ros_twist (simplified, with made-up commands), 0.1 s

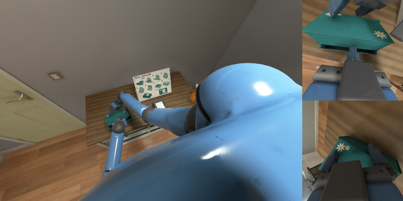R 617 7 97, 9 57 -82, 38 -78 -50, 94. L 487 -6 109, 56 -9 -82, -15 -99 0, 0. Base. Camera 88 -40 907, 45 -31 -84, -57 -82 0

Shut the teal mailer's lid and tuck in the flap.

right_twist: {linear: {x: 0.000, y: 0.000, z: 0.000}, angular: {x: 0.00, y: 0.00, z: 0.00}}
right_gripper: {position: 0.094}
left_twist: {linear: {x: 0.000, y: 0.000, z: 0.000}, angular: {x: 0.00, y: 0.00, z: 0.00}}
left_gripper: {position: 0.000}
cmd_vel: {linear: {x: 0.000, y: 0.000}, angular: {z: 0.00}}
